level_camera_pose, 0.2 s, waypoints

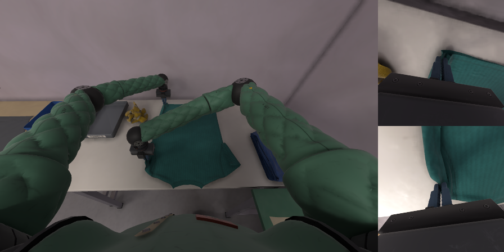R -240 661 330, -6 100 0, 100 6 2, 6. L -207 686 852, -6 100 1, 100 6 2, 4. Base. Head 0 49. Camera 724, 0 76 65, 100 0 0
R440665332494600500600506502006 L448671463494600501600506502004 B500500500 E500500

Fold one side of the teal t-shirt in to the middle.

R446660332490600500600510502007 L452668463491600501600509502006 E500499
